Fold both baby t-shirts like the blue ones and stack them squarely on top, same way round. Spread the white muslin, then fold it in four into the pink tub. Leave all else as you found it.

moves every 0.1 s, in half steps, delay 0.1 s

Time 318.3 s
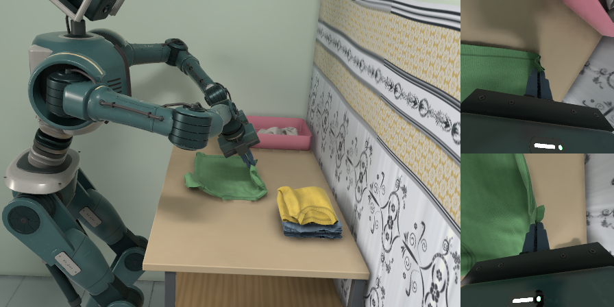C521 R521646593544583533587451507003e481587503 L520654645552585505585448507003e451583701

R467534497498502485500 L486516499500498481500
R470534497496500486500 L487514498501500483500
R480522498 L490508499502500487500
hold
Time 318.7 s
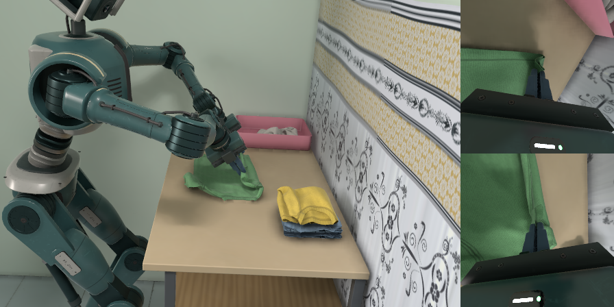C521 R515652592553579531581443508003e480592502 L516657645562578506578437508003e449586703

hold
R500500500500500500500
hold
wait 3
R496502500 L497500499502498499500
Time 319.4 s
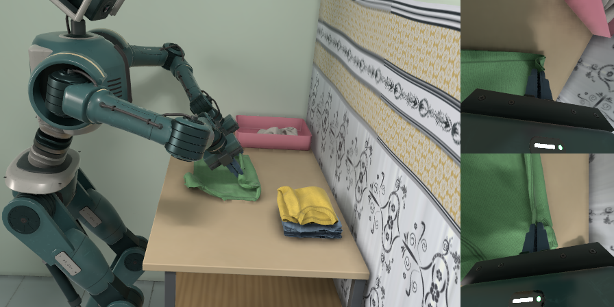C521 R514653592554578531581442508003e479593502 L516657645564576506576435507003e448587703

R490502499499502498500 L495502499503496501500
R485504498 L492504498504496500500
R483504499496502498500 L493502500504496500500
R480504498 L490502499504496500500
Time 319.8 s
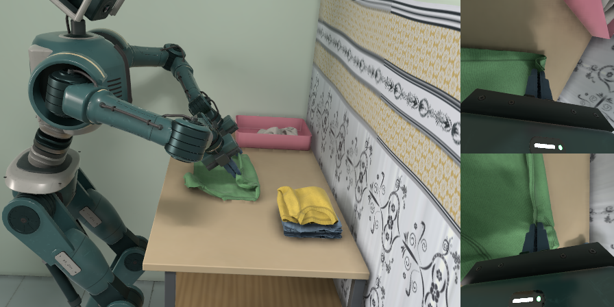C521 R511653592554578530580441508003e479594502 L515657645564576510576435508003e449588703

R480502498497502499500 L490502499504496500500
R482502497 L490504499504496500500
R480504498499502498500 L492504498504496500500
R483504499497502499500 L492504498504496500500
